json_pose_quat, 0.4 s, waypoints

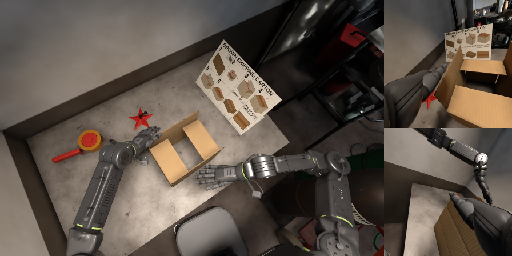R 370 -41 1033, -15 25 -96, 52 84 14, 23, tips 46 87 62, 22 118 85, 3 129 85, -15 122 81, -33 103 72. L 591 127 1042, -28 -26 -92, -80 59 8, 25, tips 47 -87 63, 23 -120 81, 4 -129 85, -15 -121 82, -33 -103 71. Base. Camera 380 130 1821, 28 -22 -94, -42 -91 8
{"right": {"position": [0.370, -0.041, 1.033], "rotation": [0.108, -0.261, -0.954, -0.104], "gripper": 0.023, "thumb": [0.046, 0.087, 0.062], "index": [0.022, 0.118, 0.085], "middle": [0.003, 0.129, 0.085], "ring": [-0.015, 0.122, 0.081], "little": [-0.033, 0.103, 0.072]}, "left": {"position": [0.591, 0.127, 1.042], "rotation": [0.187, 0.450, -0.872, 0.052], "gripper": 0.025, "thumb": [0.047, -0.087, 0.063], "index": [0.023, -0.120, 0.081], "middle": [0.004, -0.129, 0.085], "ring": [-0.015, -0.121, 0.082], "little": [-0.033, -0.103, 0.071]}, "base": [0.000, 0.000, 0.000]}

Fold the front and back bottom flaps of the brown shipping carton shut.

{"right": {"position": [0.368, -0.041, 0.983], "rotation": [-0.015, -0.229, -0.970, -0.079], "index": [0.022, 0.120, 0.082], "ring": [-0.015, 0.123, 0.081]}, "left": {"position": [0.592, 0.129, 1.029], "rotation": [0.182, 0.435, -0.877, -0.087], "thumb": [0.047, -0.088, 0.063], "index": [0.023, -0.120, 0.082], "middle": [0.004, -0.130, 0.085]}}
